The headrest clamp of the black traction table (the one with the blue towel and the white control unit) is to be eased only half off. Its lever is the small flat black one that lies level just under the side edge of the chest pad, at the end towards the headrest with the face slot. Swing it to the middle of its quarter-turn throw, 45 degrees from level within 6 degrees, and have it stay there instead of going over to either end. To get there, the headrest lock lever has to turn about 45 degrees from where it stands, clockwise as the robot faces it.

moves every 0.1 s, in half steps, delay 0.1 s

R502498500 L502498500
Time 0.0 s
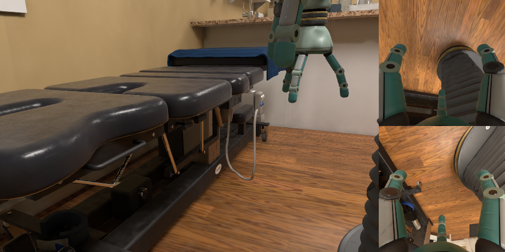C515 R569529426500600500531500405142t500418647i571541647m429541647e581451492 L535502335500600500469500595142t500582647i571459647m429459647e567422275

R494508505504494504500
R485524514511486507500
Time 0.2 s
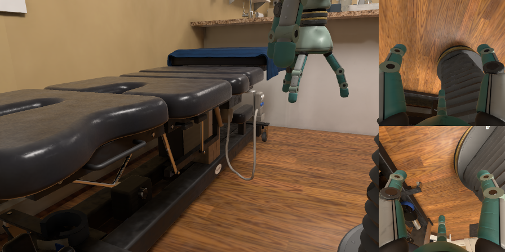C515 R569529426500600500531500405142t500418647i571541647m429541647e581451492 L535502335500600500469500595142t500582647i571459647m429459647e567422275

R471546525521474512500
R459566535532464517500
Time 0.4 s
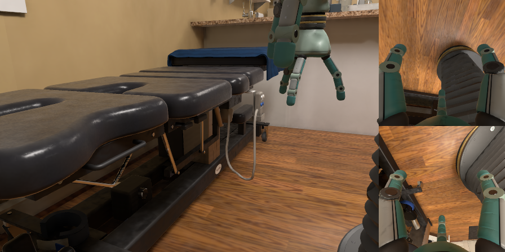C515 R568532427498600503535504407142t500418647i571541647m429541647e581453492 L535502335500600500469500595142t500582647i571459647m429459647e567422275

R452578539540458520500
R450582540545458521500
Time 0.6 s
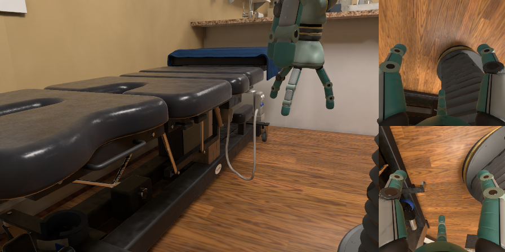C515 R564538431492599513545515412142t500418647i571541647m429541647e580457490 L535502335500600500469500595142t500582647i571459647m429459647e567422275

R450580538547458521500
R452576535549458521500
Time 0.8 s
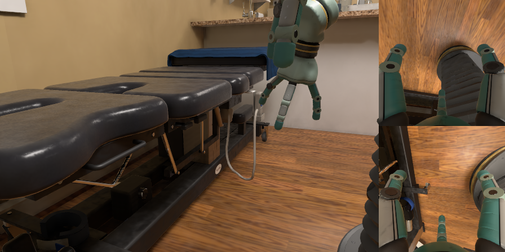C515 R559546435484596524555529421142t500418647i571541647m429541647e581464486 L535502335500600500469500595142t500582647i571459647m429459647e567422275

R453570533550458519500
R453562531550458519500
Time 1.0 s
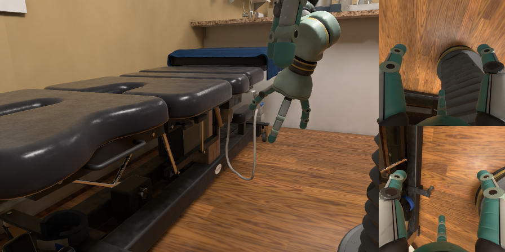C515 R554552438475590535562543434142t500418647i571541647m429541647e581470482 L535502335500600500469500595142t500582647i571459647m429459647e567422275

R453556531550456517500
R455550529550456517500
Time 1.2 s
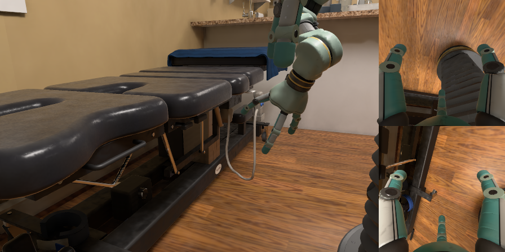C515 R550558441465583544567555450142t500418647i571541647m429541647e581476478 L535502335500600500469500595142t500582647i571459647m429459647e567422275

R457546529550456515500
R457540527548456515500
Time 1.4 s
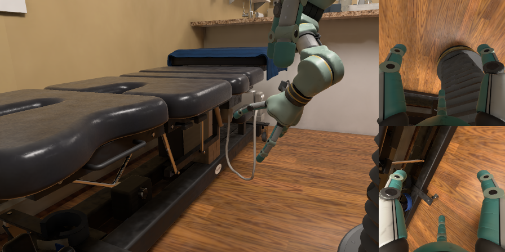C515 R545562444456574551570564468142t500418647i571541647m429541647e581480474 L535502335500600500469500595142t500582647i571459647m429459647e567422275

R457534529548456513500
R459530529546454513500
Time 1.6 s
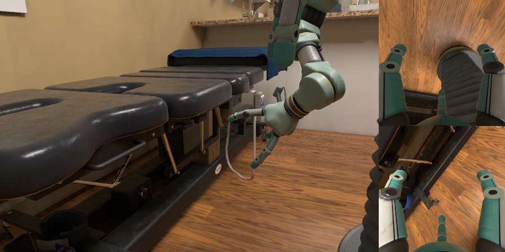C515 R541566447446564555570570487142t500418647i571541647m429541647e581484470 L535502335500600500469500595142t500582647i571459647m429459647e567422275

R459528527546454513500
R461524526546454513500
